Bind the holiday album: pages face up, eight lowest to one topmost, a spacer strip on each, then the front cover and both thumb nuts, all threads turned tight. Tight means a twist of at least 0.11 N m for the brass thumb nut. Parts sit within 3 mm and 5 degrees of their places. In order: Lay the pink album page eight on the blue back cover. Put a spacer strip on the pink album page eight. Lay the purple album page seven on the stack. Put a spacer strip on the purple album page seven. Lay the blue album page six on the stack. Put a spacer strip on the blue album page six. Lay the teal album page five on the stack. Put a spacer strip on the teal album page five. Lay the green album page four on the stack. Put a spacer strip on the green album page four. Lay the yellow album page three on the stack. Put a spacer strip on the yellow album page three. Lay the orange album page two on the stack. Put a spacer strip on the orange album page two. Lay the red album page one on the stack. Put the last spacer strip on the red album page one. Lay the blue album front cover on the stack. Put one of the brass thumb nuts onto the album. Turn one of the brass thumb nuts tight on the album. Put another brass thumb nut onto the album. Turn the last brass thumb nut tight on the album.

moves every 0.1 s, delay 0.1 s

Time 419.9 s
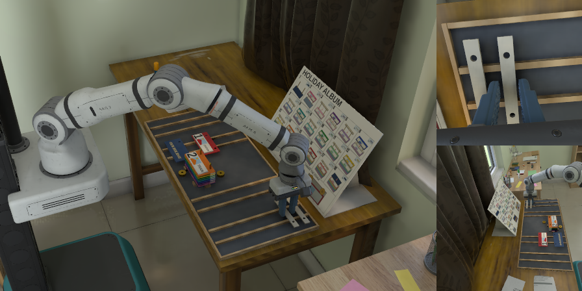C537 R552774535500600500408500461022e468681558

R500499500500500500478
R500499500
hold
hold
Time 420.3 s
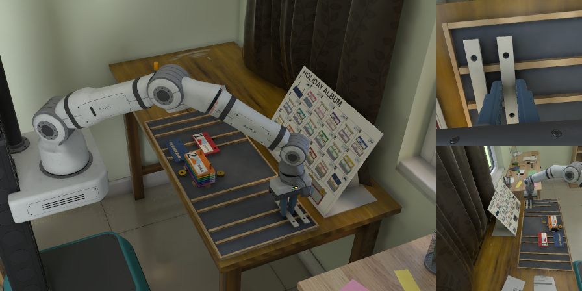C537 R552774535500600500408500461015e468681558

hold
R500500500
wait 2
R500493500
R498487501
R488482509
R475483519
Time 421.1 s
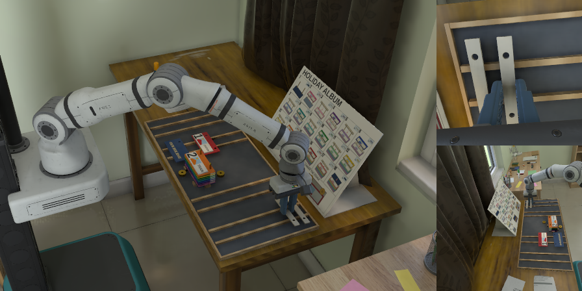C537 R551771535500600500408500461015e466677558

R464483528
R459485532
R457488533
R457488533
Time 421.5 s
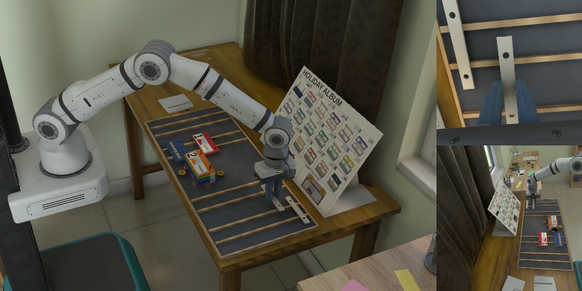C537 R540765545501600499408500461015e459663563

R457488533
R457488533
R457489533
R457489533
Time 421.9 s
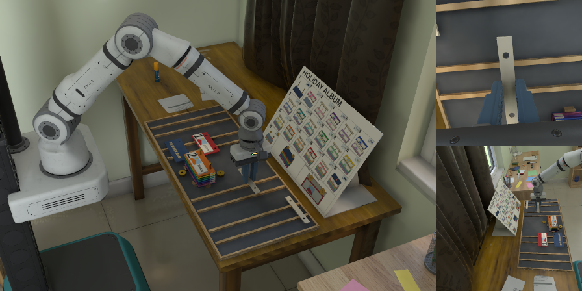C537 R520760560500600499408500461015e443646572

R457491533
R457493533
R458495533
R460496531
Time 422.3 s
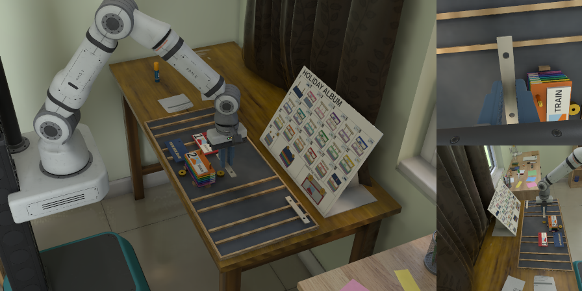C537 R504757574500600499408500461015e431637579

R467498525
R477499517
R488500509
hold
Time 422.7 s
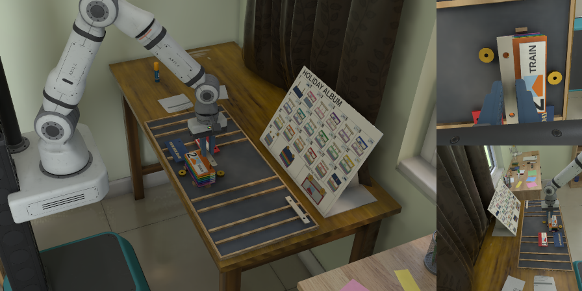C537 R492756583500600500408500461015e424633582

hold
hold
hold
R500501500
R500504500
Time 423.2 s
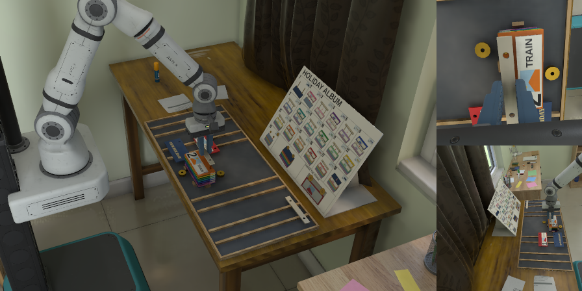C537 R491756583500600500408500461015e424634582

R500507500
R500509500
R500509500
R500509500
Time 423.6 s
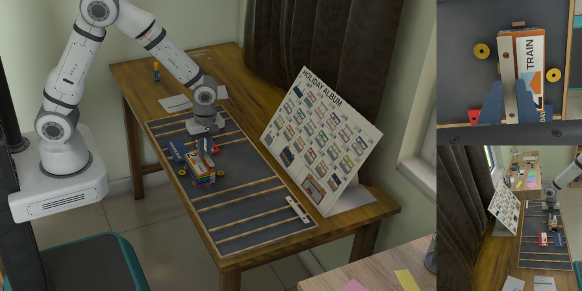C537 R491759583500600500408500461015e426635582

R500508500
R500510500
R500511500
R500511500500500500510
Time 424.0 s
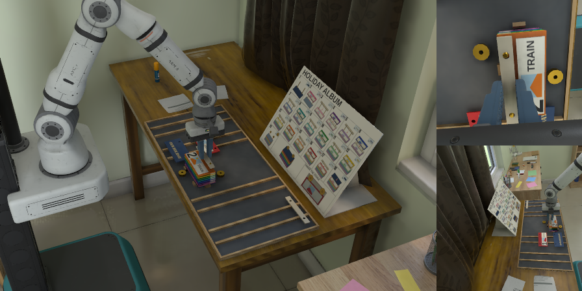C537 R491760583500600500408500461015e426635582

R500511500500500500508
hold
hold
hold
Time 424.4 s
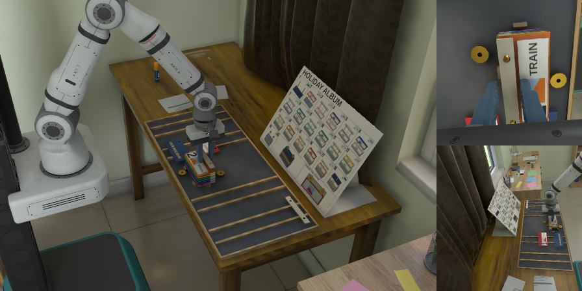C537 R492763583500600500408500461023e428636582

hold
hold
hold
R500495500
R500492500
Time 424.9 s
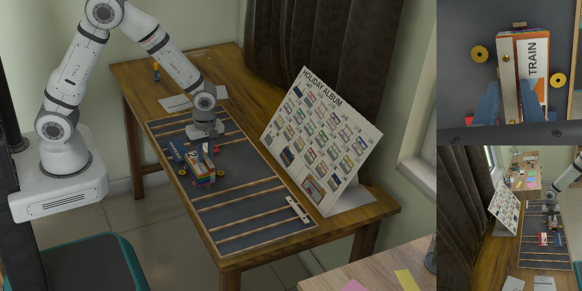C537 R492763583500600500408500461023e428635582

R500491500
R500494500
hold
hold
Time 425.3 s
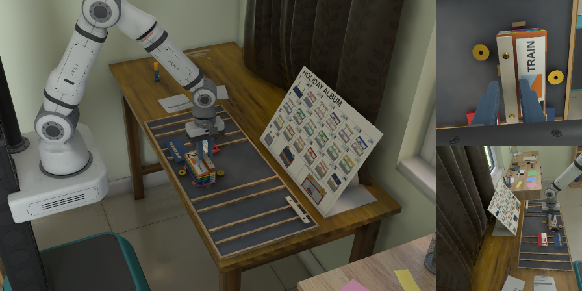C537 R492760583500600500408500461023e426635582

R500500499500500500477
hold
R500500500
hold
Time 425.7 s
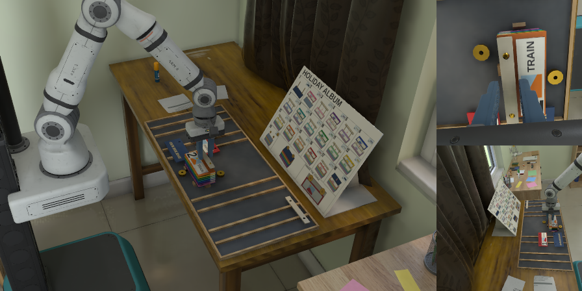C537 R492760583500600500408500461020e426635582

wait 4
R500500500
hold
R501501500
hold
R501502500
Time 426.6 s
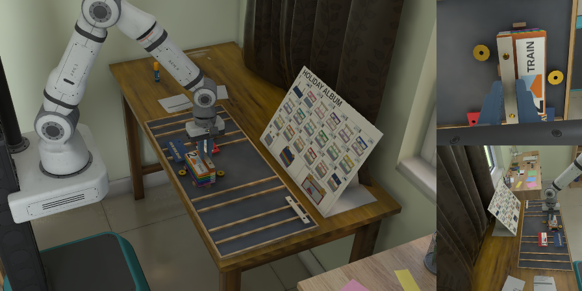C537 R492760583500600500408500461015e426635582

R500504499
R500506499
R500509500
R500510500
R500511500500500501510
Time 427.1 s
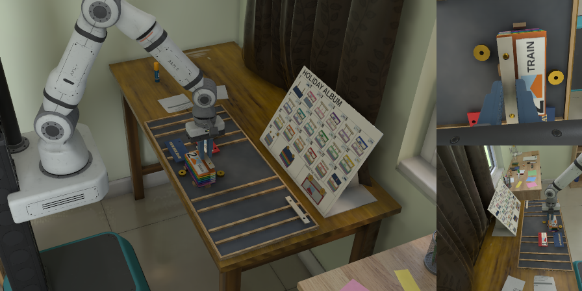C537 R492760583501600500408501461015e426635582

R500511500500500501508
hold
hold
hold
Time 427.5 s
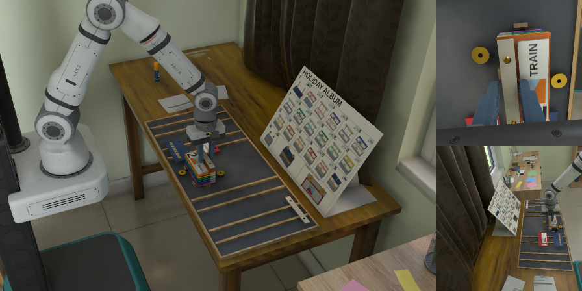C537 R492763583500600500408500461023e428636582

hold
R500496500
R500492500
R501492500500499500500
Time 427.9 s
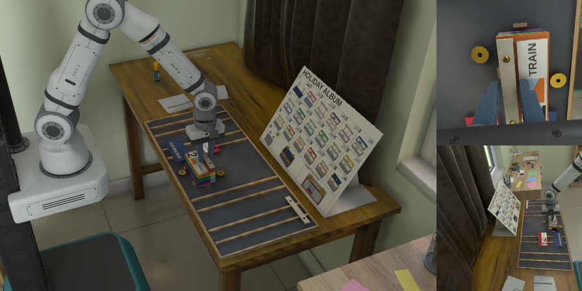C537 R492762583500600500408500461023e427635582

R501495500
hold
hold
R500499500500500500477
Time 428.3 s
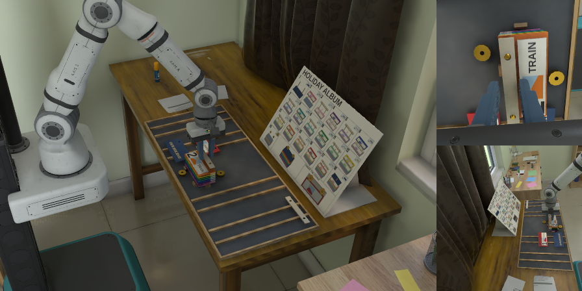C537 R492760583500600500408500460023e427635582

hold
hold
hold
hold
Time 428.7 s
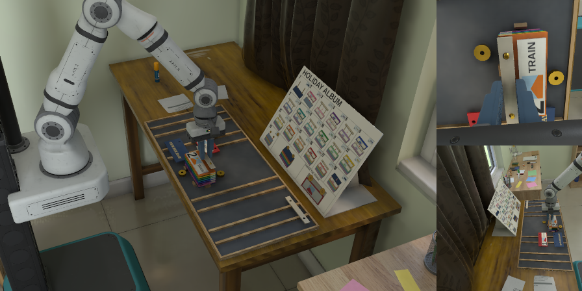C537 R492760583500600500408500460015e426635582

R500500500
hold
hold
R500499499
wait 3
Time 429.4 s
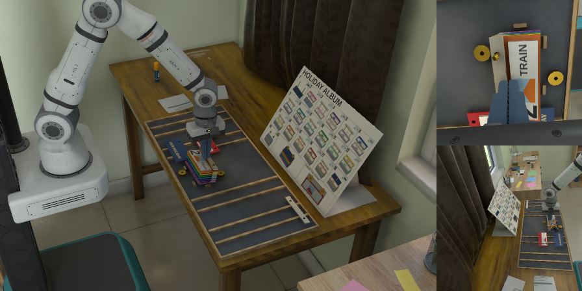C537 R492760583500600500408500460000e426635582

hold
hold
R500500500500500500530
hold
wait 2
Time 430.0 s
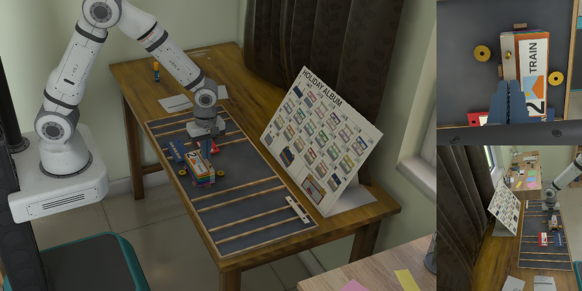C537 R492760583500600500408500460010e426635582

hold
hold
hold
hold
